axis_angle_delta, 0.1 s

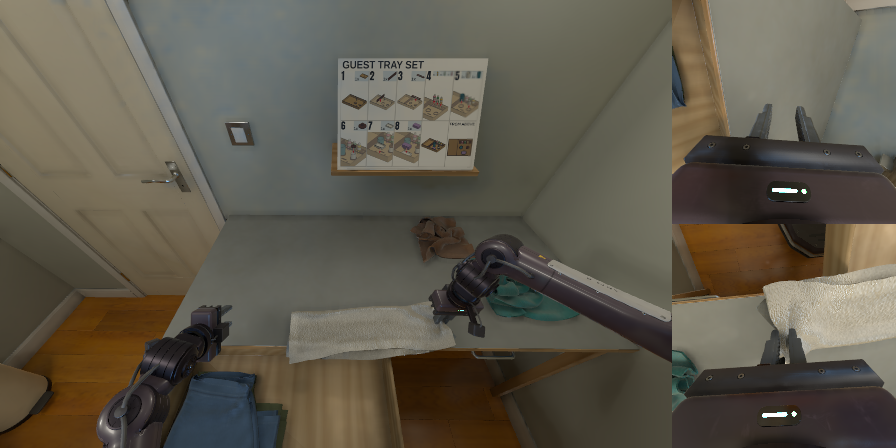R 416 -298 884, 0 6 -100, 0 100 6, 12. L 412 300 909, 71 0 -70, 70 0 71, 34. Base. Head 0 43. Camera 136 -1 1516, 73 0 -68, 0 -100 0

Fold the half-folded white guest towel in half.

right position: -0.1 1.9 1.6; rotation: -1.00 0.08 0.04 0.6; gripper: 0.6
left position: 0.0 0.0 0.0; rotation: -0.78 0.60 -0.17 0.1
base: 0.0 0.0 0.0
